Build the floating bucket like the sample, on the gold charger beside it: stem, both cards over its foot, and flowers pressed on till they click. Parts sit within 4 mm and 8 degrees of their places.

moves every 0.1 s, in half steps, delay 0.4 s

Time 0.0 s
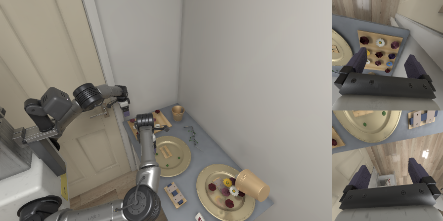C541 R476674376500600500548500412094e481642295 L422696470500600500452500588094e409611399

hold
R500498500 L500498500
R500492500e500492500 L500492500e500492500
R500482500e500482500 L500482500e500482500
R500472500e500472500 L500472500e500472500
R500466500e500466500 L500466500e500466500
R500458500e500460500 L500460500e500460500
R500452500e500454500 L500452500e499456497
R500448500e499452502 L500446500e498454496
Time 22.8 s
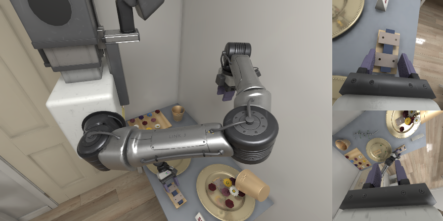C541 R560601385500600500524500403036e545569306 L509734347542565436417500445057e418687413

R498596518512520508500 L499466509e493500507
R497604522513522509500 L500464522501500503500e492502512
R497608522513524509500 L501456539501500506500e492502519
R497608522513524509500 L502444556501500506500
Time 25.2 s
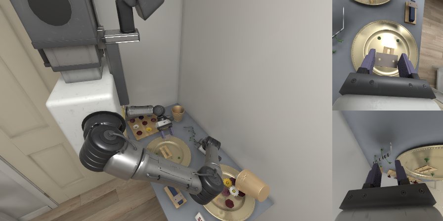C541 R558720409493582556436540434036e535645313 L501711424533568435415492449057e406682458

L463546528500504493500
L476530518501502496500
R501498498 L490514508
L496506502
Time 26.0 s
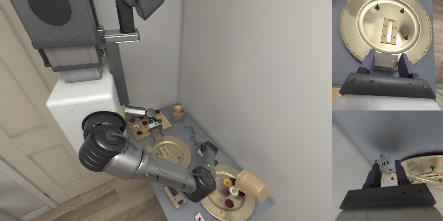C541 R558727410495581559432540439036e530652317 L486731438537564433412500452057e392676463

R496528517
R497534522
R496536524
R496530521
R498520513
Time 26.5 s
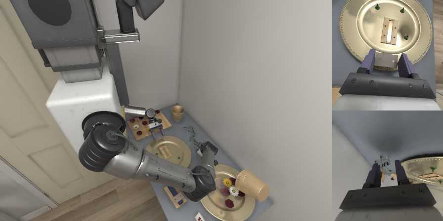C541 R558729411495581559432540439036e529653318 L486731438537564433412500452057e392676463

R500512507
R499506504
hold
hold
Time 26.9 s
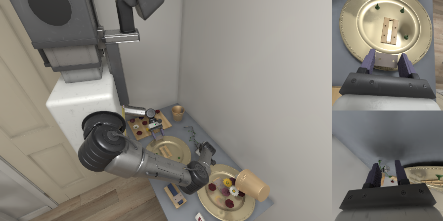C541 R557736415495580559432540439036e526657326 L486731438537564433412500452057e392676463

hold
R501500498500502500464
hold
hold
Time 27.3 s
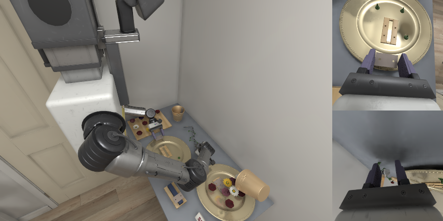C541 R557738416495581559432540439036e524658329 L486731438537564433412500452057e392676463

hold
hold
hold
hold
hold
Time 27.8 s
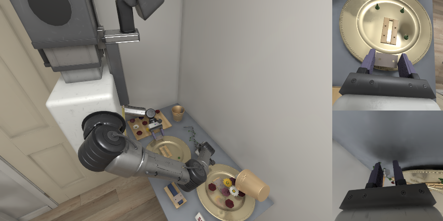C541 R557738416495580559431540440022e525658328 L486731438537564433412500452057e392676463

hold
hold
R500494500
R500488500
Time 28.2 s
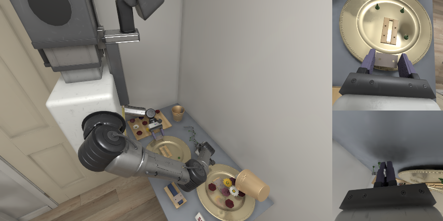C541 R557738416495581559431540440002e525658328 L486731438537564433412500452057e392676463

R502480501
R500474500
R499470502
R500468500
R498470499499500504500
R493472496497504508500
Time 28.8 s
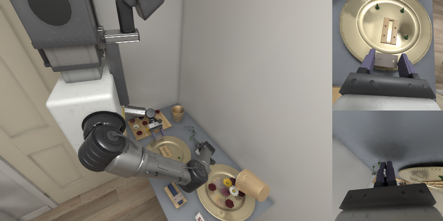C541 R557735416496581559431540440002e526656327 L486731438537564433412500452057e392676463

R489468491491508513500
R485464486484512521500
R481456485481516526500
R476456482478516526500
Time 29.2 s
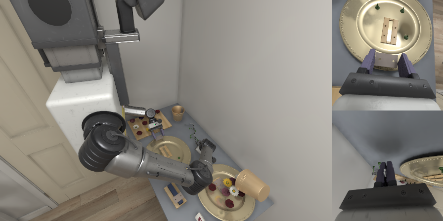C541 R557729416495581559431539440002e529653324 L486731438537564433412500452057e392676463

R473460480477516528500e522464493
R470464480479518529500e519470496
R466468483479518529500
R463470480479518529500
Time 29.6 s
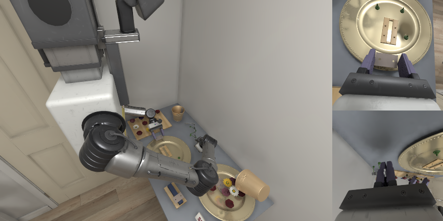C541 R553720413488586550420521444002e534646320 L486731438537564433412500452057e392676463

R464470482479518529500
R465470480479518529500
R464470482479516529500
R464468482479516529500
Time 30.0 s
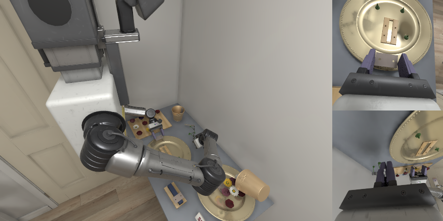C541 R548714409477589539412499452002e537641319 L486731438537564433412500452057e392676463

R464468482479518529500
R464470482479518529500
R464472482479518529500
R464472482479518529500
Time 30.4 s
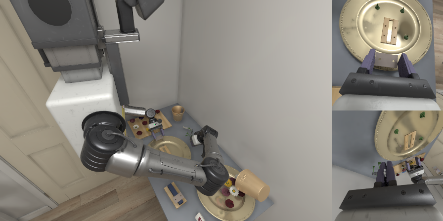C541 R540708405463588528410473466002e539638318 L486731438537564433412500452057e392676463

R464472482477518528500
R466474483477516528500
R468474484479516529500
R468474484479518529500
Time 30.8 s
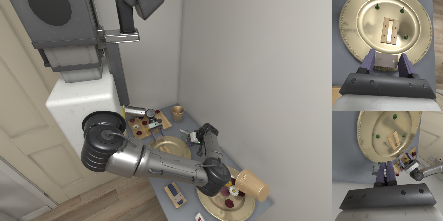C541 R533702401448583521414451483002e540636317 L486731438537564433412500452057e392676463

R467474481479518529500
R467474481479518529500
R468476484479518529500
R468478484479518529500
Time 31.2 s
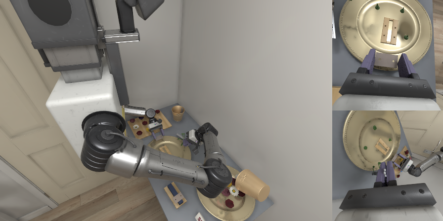C541 R526696398434574515425433503002e540636315 L486731438537564433412500452057e392676463

R468486484479518529500
R470496483478518526500
R471504486481516526500
R474508488482514524500
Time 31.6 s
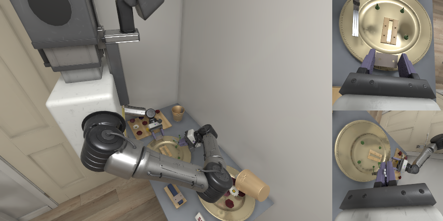C541 R519691394422561513442422524002e539637311 L486731438537564433412500452057e392676463

R482508491486510517500
R490506493491506511500
R495504497
hold
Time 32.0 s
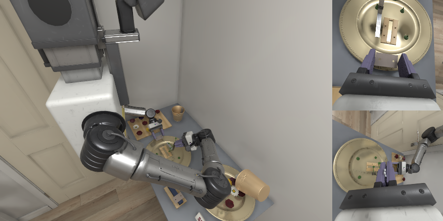C541 R512689390412546516465417544002e537641307 L486731438537564433412500452057e392676463

hold
hold
R502502501
R503506499
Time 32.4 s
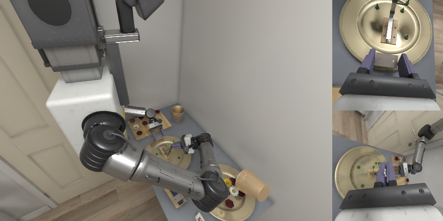C541 R510691389410541517472418550002e536642307 L486731438537564433412500452057e392676463

R501508498
R499510497499498502500
R501510498
R500508500
R500508500
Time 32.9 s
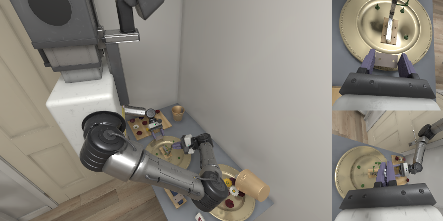C541 R510691389410541517472418550002e536642307 L486731438537564433412500452057e392676463

R500510500
R499510502
R498510503498500499500
R497510505
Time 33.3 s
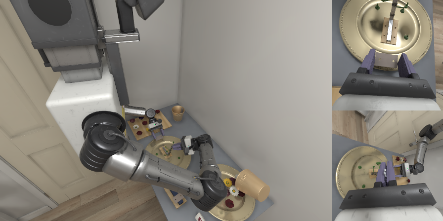C541 R510693389410540516472418550002e535643308 L486731438537564433412500452057e392676463

R497514505497500498500
R496514507
R495514508
hold
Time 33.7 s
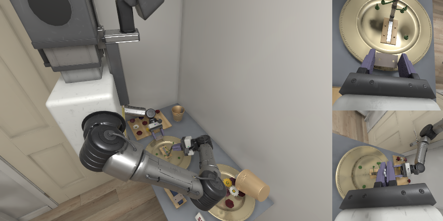C541 R510695389410540515472418550002e535644308 L486731438537564433412500452057e392676463

hold
R496512507 L503498492
R497510505498500499528 L511500479
R499506502500500500500 L523502458
R499504502 L532504444
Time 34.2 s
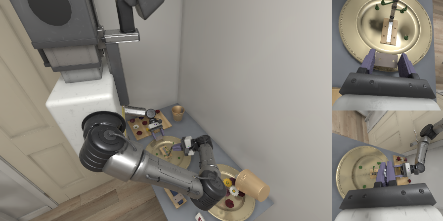C541 R510695389410540515472418551002e535644309 L486731438537564433412500452057e392676463

R500504500501500498500 L534510436
L535516435
L533518435
R500498500 L529516438
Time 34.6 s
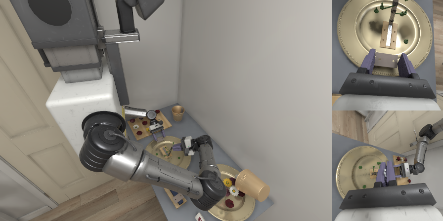C541 R510695389410540515473418550002e535644308 L489732433537564433412500452057e394678460

L522510452
L515506467
R504498501 L508502484
R511496498
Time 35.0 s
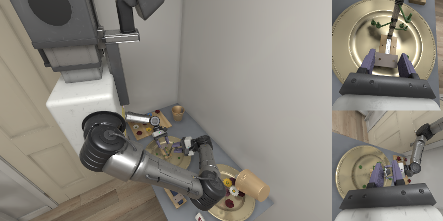C541 R510695389410540515472418550028e535645308 L496735420537564433412500452057e401683452

R522490495
R530486494
R536484492
R535484494
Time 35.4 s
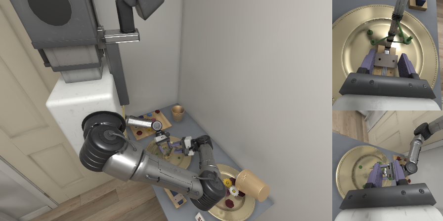C541 R510695389410540515472418550030e535644308 L500736412537564433412500452057e404685447

R532478492
R530468486502496497530e514472493
R535456472504492493500e519460481
R543446459507488490500
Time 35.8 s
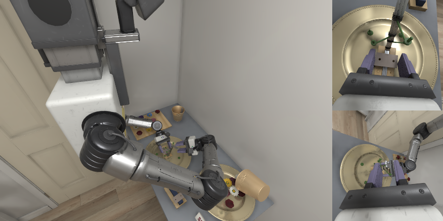C541 R516692387410540515472418550030e536642308 L500736412537564433412500452057e404685447

R553442444509484487500
R563442436509480482500
R569444431509480482500
R570446429509478482500
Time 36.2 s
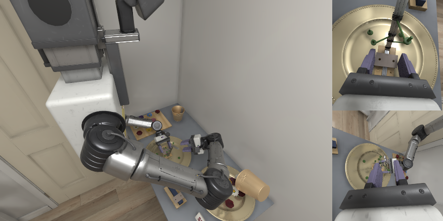C541 R523686384410542514469418548030e539637306 L500736412537564433412500452057e404685447

R570450426509478482500
R570450426509478482500
R566448424511480483500
R560444422512478482500e502438461
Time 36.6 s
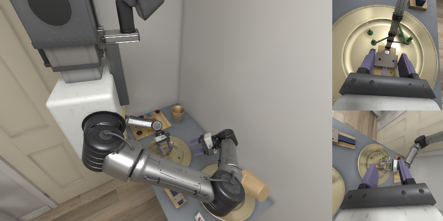C541 R535674372415552506454420538054e542626298 L500736412537564433412500452057e404685447

R552444417510478480500e497426453
R544442414510478480500e494416451
R536444411510478480500e483426441
R527444410510478480500e479430441
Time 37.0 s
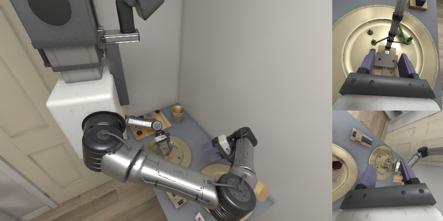C541 R550663356422562498439424524060e543616290 L500736412537564433412500452057e404685447

R506458413508480484500e469448437
R483470420507484486500
R460488429507488490500
R448496437504492493500
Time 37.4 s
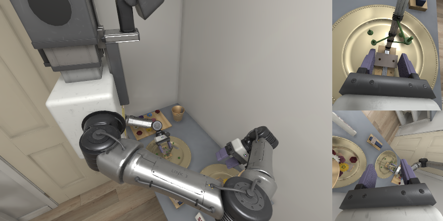C541 R560651339432573492426433507060e542600280 L500736412537564433412500452057e404685447

R454504453502494497500
R468504472
R486502488
R495500497500500500500
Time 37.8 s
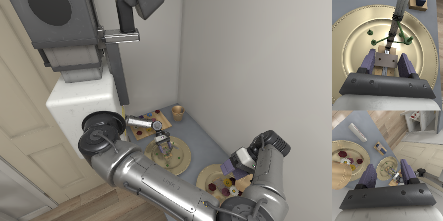C541 R557644322442580489420441494060e534593265 L500736412537564433412500452057e404685447

hold
hold
L502502497
L502504494
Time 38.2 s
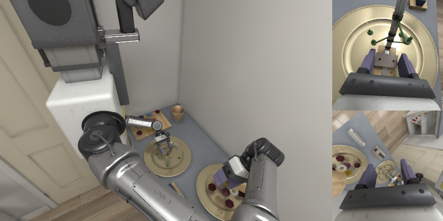C541 R550645315443582488419442491060e527593256 L500736412537564433412500452057e404685447

L503508492
L502508494
L503508495
L501508498
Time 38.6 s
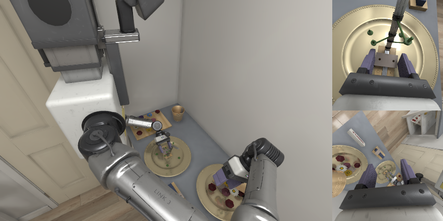C541 R550645315443582488419442491060e527593256 L500736412537564433412500452057e404685447

L498510499
L498510499
L498512499
L499512497
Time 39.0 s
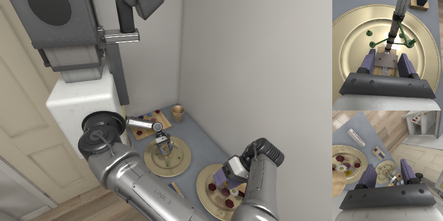C541 R550645315443582488419442491060e527593256 L501738411537564433412500452057e405685446

L498510499
L499512497
hold
hold
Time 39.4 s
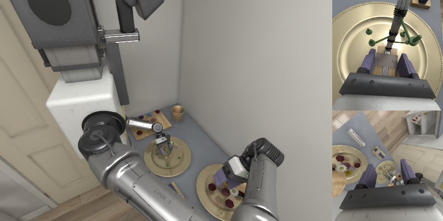C541 R550645315443582488419442491060e527593256 L500740411537564433412500452057e405685446

L499506497500500500510
L499502497
hold
L499500497
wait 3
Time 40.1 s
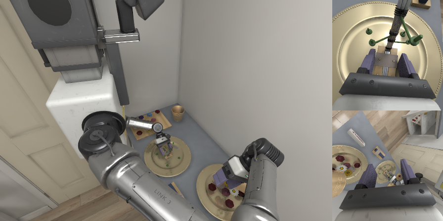C541 R550645315443582488419442491060e527593256 L500740411537564433412500452059e406685446

L499500502
L498496503
L496492507
L494486513
L491480518
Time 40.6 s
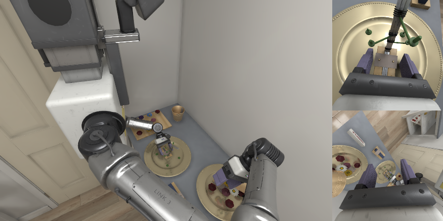C541 R550645315443582488419442491060e527593256 L500740410537564432412500452067e406685446

L490478520
L488478518
L481480511502500501500
L469480499501500503505
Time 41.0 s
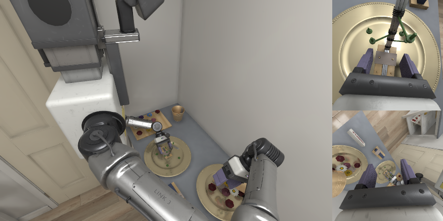C541 R550645315443582488419442491060e527593256 L499737412537564433412500452067e404685447

L454480479500498507500
L443480463499496509500
L441480440502496508500
L447482420502496508500
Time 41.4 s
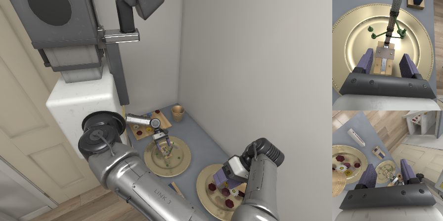C541 R550645315443582488419442491060e527593256 L496733415536565433412500452067e401683450

L461484406502496508500
L472486400502496508500
L489488400503496507500
L508492400502498504500
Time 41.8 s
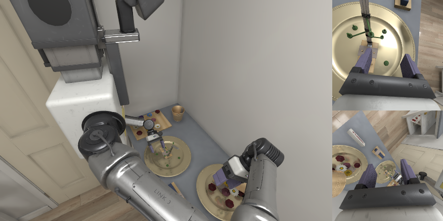C541 R550645315443582488419442491060e527593256 L485729406534567434414495450072e391680446

L532496404502498501500
L544500414
L533500445503500499500
hold
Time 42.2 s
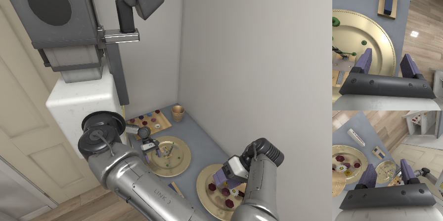C541 R550645315443582488419442491060e527593256 L480726385533570436416491447072e385679430

L499500502500500500500
hold
hold
hold
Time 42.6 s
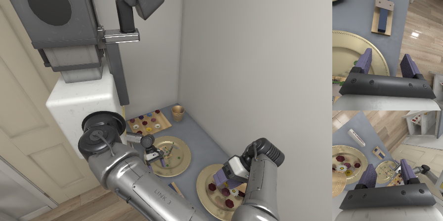C541 R550645315443582488419442491060e527593256 L487726371533571438416492447072e392681415

hold
L502502501
L501502503
hold
hold
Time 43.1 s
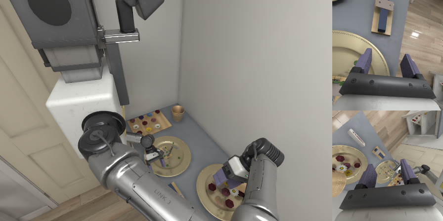C541 R550645315443582488419442491060e527593256 L487726371533571437416492447072e392681416

hold
hold
Le507508533
Le515514565
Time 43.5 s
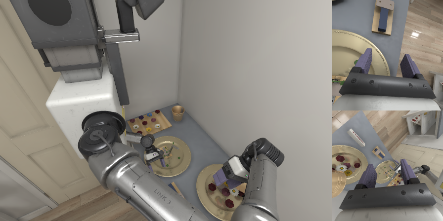C541 R550645315443582488419442491060e527593256 L487726371533571437416492447072e392681416

Le522516579
Le526512577
Le532510576
L504500493e535508563
L526502464e547512509
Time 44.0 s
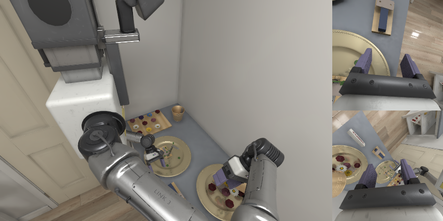C541 R550645315443582488419442491060e527593256 L487726371533571438416492447072e394683422

L549502429501500498500e557516449
L564500406e564516417
L565502408502500497500e566510414
L567500415503498495500e565504418
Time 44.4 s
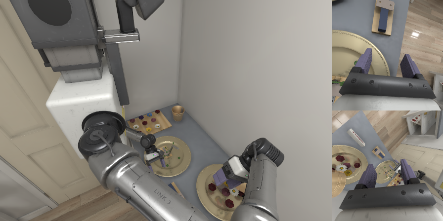C541 R550645315443582488419442491060e527593256 L488726371533571438416492446072e400685437

L569496416502498494500e566498424
L567492422502500494500e565494433
L560492437502500494500e567494455
L547494454502498494500e562498486
